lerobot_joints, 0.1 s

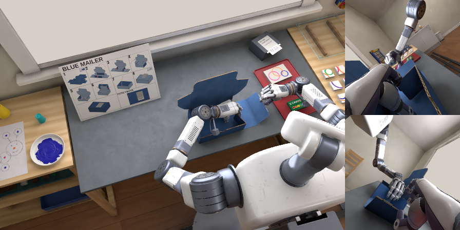R joints 36 36 -47 45 145 -95 -116, 496 -218 72, -6 80 -60, -5 60 80, 26, tips 16 20 106, 16 78 107, 6 44 74, -10 40 66, -21 39 60. L joints 26 17 -48 82 90 -47 -69, 472 -88 45, 5 -51 -86, -8 86 -51, 52, tips 15 12 123, 21 -54 126, 4 -54 125, -12 -55 122, -28 -49 110. Torso joints 754. Base. Camera -97 369 1349, 44 -11 -89, -24 -97 0
{"right_j1.pos": 35.6, "right_j2.pos": 36.3, "right_j3.pos": -46.8, "right_j4.pos": 44.6, "right_j5.pos": 144.9, "right_j6.pos": -94.6, "right_j7.pos": -115.8, "right_grip.pos": 27, "right_thumb_x.pos": 15.8, "right_thumb_y.pos": 19.6, "right_thumb_z.pos": 105.6, "right_index_x.pos": 16.2, "right_index_y.pos": 77.5, "right_index_z.pos": 107.3, "right_middle_x.pos": 6.1, "right_middle_y.pos": 43.7, "right_middle_z.pos": 73.8, "right_ring_x.pos": -9.6, "right_ring_y.pos": 40.0, "right_ring_z.pos": 66.4, "right_little_x.pos": -21.4, "right_little_y.pos": 39.0, "right_little_z.pos": 60.0, "left_j1.pos": 26.1, "left_j2.pos": 16.6, "left_j3.pos": -48.3, "left_j4.pos": 81.6, "left_j5.pos": 90.2, "left_j6.pos": -46.7, "left_j7.pos": -69.3, "left_grip.pos": 54, "left_thumb_x.pos": 15.2, "left_thumb_y.pos": 12.4, "left_thumb_z.pos": 123.0, "left_index_x.pos": 20.9, "left_index_y.pos": -54.5, "left_index_z.pos": 125.8, "left_middle_x.pos": 4.0, "left_middle_y.pos": -54.2, "left_middle_z.pos": 125.4, "left_ring_x.pos": -12.4, "left_ring_y.pos": -54.7, "left_ring_z.pos": 121.6, "left_little_x.pos": -27.7, "left_little_y.pos": -48.9, "left_little_z.pos": 110.3, "t1.pos": 753.7, "forward.pos": 0.0, "left.pos": 0.0, "turn_left.pos": 0.0}

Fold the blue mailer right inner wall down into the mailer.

{"right_j1.pos": 35.5, "right_j2.pos": 35.4, "right_j3.pos": -47.5, "right_j4.pos": 45.9, "right_j5.pos": 143.4, "right_j6.pos": -92.4, "right_j7.pos": -115.1, "right_grip.pos": 30, "right_thumb_x.pos": 15.8, "right_thumb_y.pos": 15.5, "right_thumb_z.pos": 106.6, "right_index_x.pos": 15.9, "right_index_y.pos": 77.1, "right_index_z.pos": 106.9, "right_middle_x.pos": 6.1, "right_middle_y.pos": 43.7, "right_middle_z.pos": 74.1, "right_ring_x.pos": -9.6, "right_ring_y.pos": 40.0, "right_ring_z.pos": 66.5, "right_little_x.pos": -21.2, "right_little_y.pos": 39.1, "right_little_z.pos": 60.1, "left_j1.pos": 25.2, "left_j2.pos": 15.6, "left_j3.pos": -47.1, "left_j4.pos": 79.1, "left_j5.pos": 93.2, "left_j6.pos": -47.3, "left_j7.pos": -74.0, "left_grip.pos": 50, "left_thumb_x.pos": 14.3, "left_thumb_y.pos": 9.7, "left_thumb_z.pos": 123.9, "left_index_x.pos": 20.9, "left_index_y.pos": -54.2, "left_index_z.pos": 125.7, "left_middle_x.pos": 3.6, "left_middle_y.pos": -54.9, "left_middle_z.pos": 124.9, "left_ring_x.pos": -12.4, "left_ring_y.pos": -55.1, "left_ring_z.pos": 121.8, "left_little_x.pos": -28.3, "left_little_y.pos": -49.3, "left_little_z.pos": 110.5, "t1.pos": 752.7, "forward.pos": 0.0, "left.pos": 0.0, "turn_left.pos": 0.0}
